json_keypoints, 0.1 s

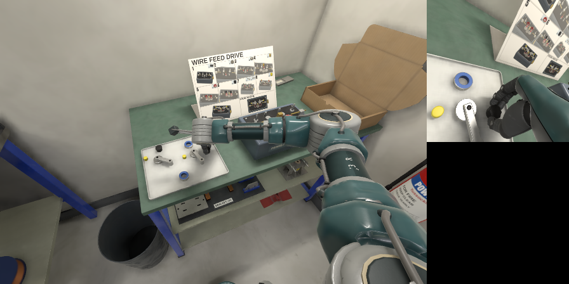R 585 -177 877, -1 0 -100, 87 -49 -1, 18, tips 15 28 125, 25 60 126, 6 62 125, -10 40 60, -21 39 54. Camera 128 -32 1441, 63 -24 -74, -36 -93 0
{"arm": {"points": [586.0, -176.8, 997.1, 568.2, -167.4, 877.3, 601.6, -186.2, 877.0], "thumb": [14.7, 27.9, 124.5], "index": [24.5, 60.3, 126.2], "middle": [6.2, 62.1, 125.3], "ring": [-9.5, 40.2, 60.3], "little": [-20.8, 39.3, 54.4]}}

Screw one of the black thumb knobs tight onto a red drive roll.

{"arm": {"points": [585.0, -188.7, 1028.4, 573.9, -182.8, 908.5, 594.2, -194.3, 908.3], "thumb": [17.5, 41.9, 120.5], "index": [22.5, 52.3, 123.2], "middle": [6.2, 57.1, 123.3], "ring": [-9.5, 41.1, 57.3], "little": [-20.8, 40.3, 52.4]}}
